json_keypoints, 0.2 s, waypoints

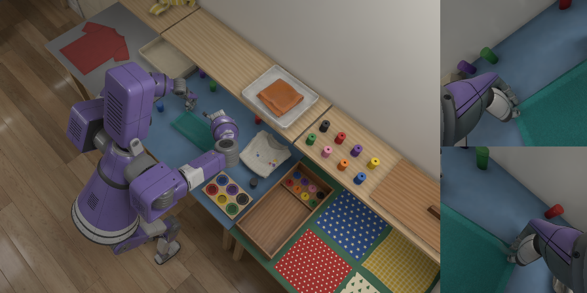R 551 1 750, -34 -2 -94, 94 7 -34, 2, tips 14 37 125, 21 53 126, 4 54 125, -13 53 122. L 545 240 748, -32 -2 -95, -94 -7 33, 8, tips 15 -35 124, 21 -59 126, 4 -59 125, -13 -60 122. Base. Camera -102 -640 2353, 33 33 -88, 72 -70 1
{"right": {"points": [591.4, 2.7, 863.4, 540.6, -0.2, 754.2, 560.8, 1.3, 746.8], "thumb": [14.4, 37.1, 125.2], "index": [20.7, 52.8, 126.3], "middle": [4.1, 54.3, 125.4], "ring": [-12.7, 53.4, 121.5]}, "left": {"points": [583.7, 242.4, 861.1, 531.4, 239.3, 752.3, 558.2, 241.1, 743.0], "thumb": [14.7, -35.5, 124.2], "index": [21.1, -59.1, 125.7], "middle": [4.4, -58.7, 125.3], "ring": [-12.5, -60.0, 122.2]}, "base": [0.0, 0.0, 0.000]}

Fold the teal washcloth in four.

{"right": {"points": [597.1, 3.0, 870.6, 537.1, -0.6, 764.7, 575.9, 2.1, 750.7], "thumb": [15.5, 26.6, 123.1], "index": [20.8, 71.9, 124.0], "middle": [4.1, 65.6, 125.3], "ring": [-11.7, 63.1, 121.5]}, "left": {"points": [588.3, 242.7, 868.6, 526.7, 238.9, 762.9, 572.1, 242.1, 747.3], "thumb": [14.7, -24.8, 124.7], "index": [21.0, -68.0, 125.6], "middle": [4.4, -68.8, 125.3], "ring": [-12.5, -68.3, 121.4]}, "base": [-0.1, 0.2, 0.000]}
